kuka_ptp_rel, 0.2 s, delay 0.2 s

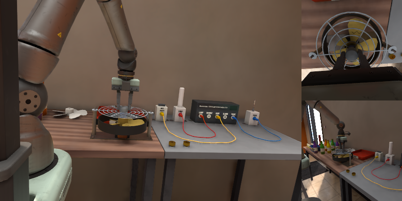R joints 50 19 17 115 -8 47 -28, 405 -255 931, 0 0 -100, 1 -100 0, 35. Torso joints 475. Base. Camera -460 -207 1130, 97 -18 -18, -17 -98 9

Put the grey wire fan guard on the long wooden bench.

PTP_REL {A1 0.16, A2 -0.88, A3 0.14, A4 -0.55, A5 0.45, A6 1.39, A7 -0.37}
GRIP(0.2)
